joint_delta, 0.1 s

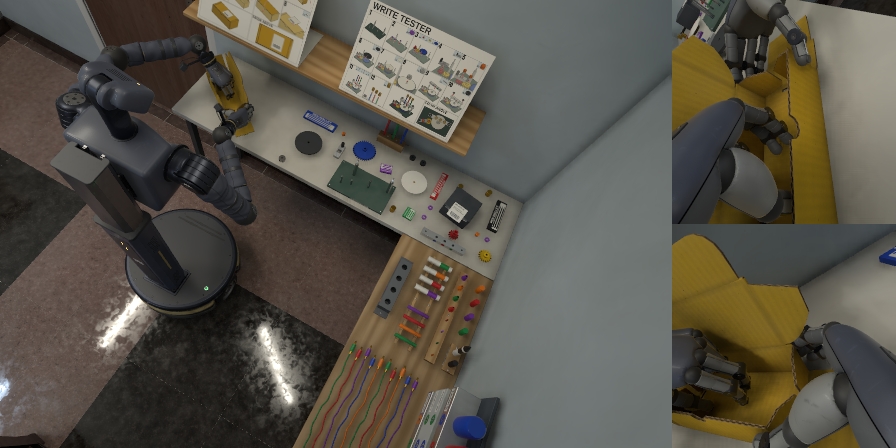R joints 10 18 -40 118 -19 -57 114, 532 -26 842, 54 70 -47, 78 -62 -1, 92, tips 14 -2 124, 20 104 123, 4 106 123, -12 109 121, -28 106 101. L joints 72 26 -80 66 109 -65 -78, 593 62 818, 14 -6 -99, 28 96 -2, 43, tips 14 -17 125, 24 -77 125, 6 -74 125, -10 -40 66, -21 -39 60. Torso joints 631. Base. Camera -424 -790 2324, 42 9 -90, 44 -89 12

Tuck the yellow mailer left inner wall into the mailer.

R505500501494506502498482t501509502i500493503m500496502r500493501l500495503 L490493496485498503488481t501487498i499507500m500506499r500500497l501500498 T499 B500500500
